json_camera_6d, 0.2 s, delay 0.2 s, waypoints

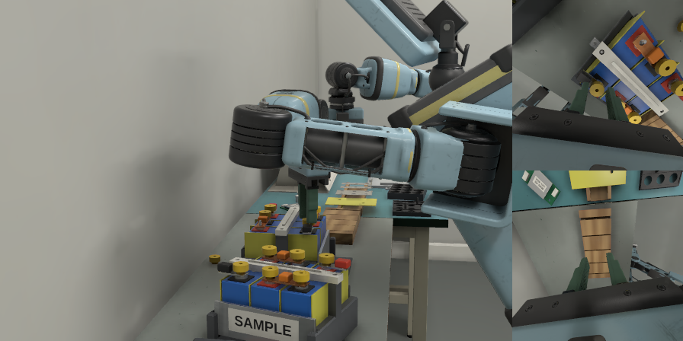R 229 -46 1905, 2 98 18, 100 -1 -5, 32. L 108 93 1484, 2 98 19, -30 -18 94, 32. Base. Camera 511, -2 -98 -18
{"right": {"position": [0.229, -0.046, 1.905], "rotation": [0.051, -0.178, 0.983, 0.999, -0.010, -0.054], "gripper": 0.032}, "left": {"position": [0.108, 0.093, 1.484], "rotation": [-0.955, 0.071, -0.289, -0.297, -0.175, 0.939], "gripper": 0.032}, "base": [0.000, 0.000, 0.000]}

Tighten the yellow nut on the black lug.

{"right": {"position": [0.229, -0.046, 1.905], "rotation": [0.051, -0.178, 0.983, 0.998, -0.010, -0.054], "gripper": 0.032}, "left": {"position": [0.108, 0.093, 1.484], "rotation": [-0.997, 0.029, -0.065, -0.069, -0.185, 0.980], "gripper": 0.000}, "base": [0.000, 0.000, 0.000]}
